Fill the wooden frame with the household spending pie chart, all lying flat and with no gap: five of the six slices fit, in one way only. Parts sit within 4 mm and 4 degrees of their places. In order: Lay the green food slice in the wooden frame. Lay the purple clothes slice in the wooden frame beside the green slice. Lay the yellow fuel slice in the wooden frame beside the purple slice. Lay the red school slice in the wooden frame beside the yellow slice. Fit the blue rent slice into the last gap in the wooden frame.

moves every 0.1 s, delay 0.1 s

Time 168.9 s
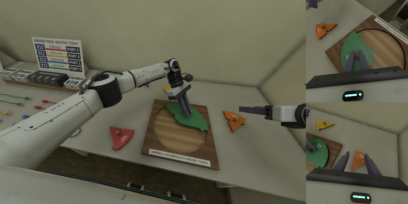C548 R610593319500573568600500500060e637536203 L549614326541581458429500430017e465552304 E510548

hold
L499499501500501500500
L499500501500502500500
L500502500
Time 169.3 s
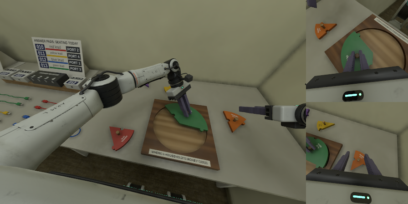C548 R610593319500573568600500500060e637536203 L549615326541581458428500430017e465552304 E510548

L501503499
L500505500
L500505500
L500505501
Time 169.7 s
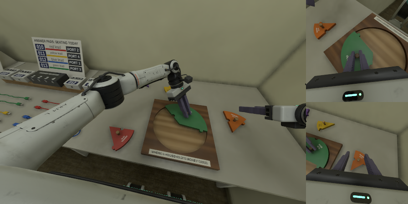C548 R610593319500573568600500500060e637536203 L549617326541581458428500431017e467553304 E510548

L500505502
L500504501
L500502501
hold
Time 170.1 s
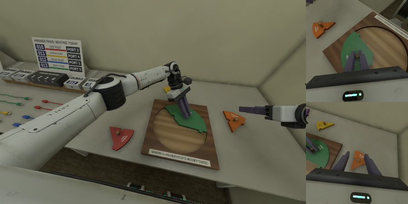C548 R610593319500573568600500500060e637536203 L549618326541581458428500431017e468554303 E510548

hold
L500501501500500500519
hold
hold
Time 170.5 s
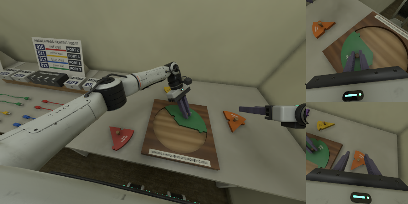C548 R610593319500573568600500500060e637536203 L549619326541581457428500431017e468554303 E510548

hold
hold
hold
L497491502
